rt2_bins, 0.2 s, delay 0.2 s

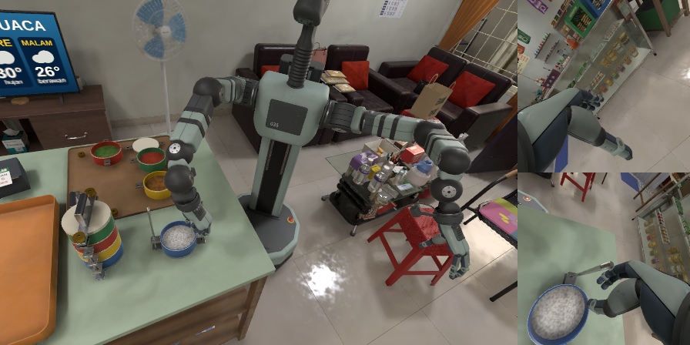R 609 -161 133, -5 -34 -94, 8 94 -34, 28, tips 13 19 105, 19 60 105, 5 60 105, -8 34 55. L 541 519 227, 5 3 -100, -76 -65 -5, 81, tips 13 10 103, 18 -89 104, 3 -89 105, -11 -90 102. Base. Camera 1041 44 810, -74 -8 -67, -24 96 15

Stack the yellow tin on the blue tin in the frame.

0 121 121 156 128 128 128 165 128 128 128 128 128 128 128 128 128 128 128 128 128 128 128 128 128 128 0 128 128 128 128 128 128 128 128 128 128 128 128 128 128 128
